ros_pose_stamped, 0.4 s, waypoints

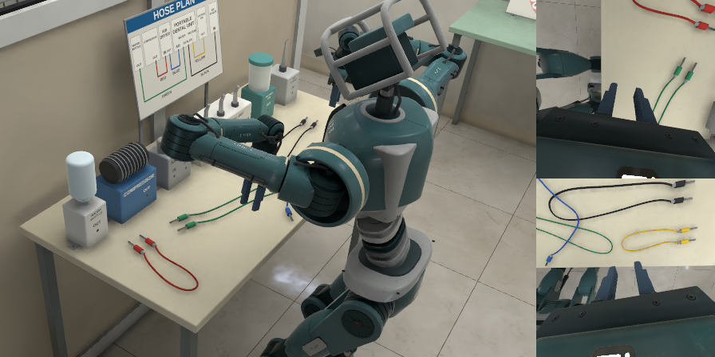R 323 -401 1027, 6 1 -100, 21 -98 0, 31. L 298 99 940, 3 24 -97, 99 -16 -1, 30. Base. Camera -397 1269 1977, 40 -72 -57, -84 -53 8
right_pose: {position: {x: 0.3230, y: -0.4008, z: 1.0273}, orientation: {x: -0.994, y: -0.105, z: -0.032, w: 0.003}}
right_gripper: {position: 0.0305}
left_pose: {position: {x: 0.2979, y: 0.0989, z: 0.9404}, orientation: {x: -0.755, y: -0.645, z: -0.090, w: 0.082}}
left_gripper: {position: 0.0302}
base: {forward: 0.0000, left: 0.0000, turn_left: 0.000}

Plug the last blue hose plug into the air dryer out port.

right_pose: {position: {x: 0.3224, y: -0.4015, z: 1.0270}, orientation: {x: -0.994, y: -0.104, z: -0.031, w: 0.002}}
left_pose: {position: {x: 0.2875, y: 0.0136, z: 0.9129}, orientation: {x: -0.588, y: -0.796, z: -0.085, w: 0.117}}
base: {forward: 0.0001, left: 0.0000, turn_left: 0.000}
